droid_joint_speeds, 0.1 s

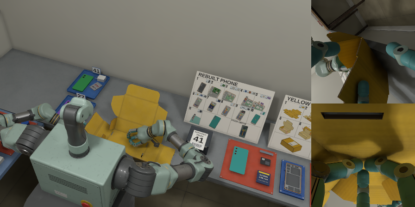R joints 53 33 -72 98 -111 61 63, 465 4 816, 0 71 -70, -87 34 35, 6, tips 0 -9 143, 7 6 144, -13 7 146. L joints 13 68 -37 109 -70 62 74, 356 222 852, 6 -88 -47, 4 47 -88, 72, tips 0 44 147, 38 -22 146, -39 -22 146. Torso joints 361. Base. Camera -510 -423 2151, 68 21 -71, 35 -93 6

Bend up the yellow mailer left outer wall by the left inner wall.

[0.00, 0.00, 0.00, 0.00, 0.00, 0.00, 0.00, 0.90, 0.000, 0.000, 0.000, 0.000, 0.000, 0.000, 0.000, 0.000, 0.000, 0.60, -0.40, -0.20, -0.25, -0.32, 0.35, 0.00, 0.49, 0.000, 0.000, 0.000, 0.000, 0.000, 0.000, 0.000, 0.000, 0.000, 0.000, 0.000, 0.000, 0.00]
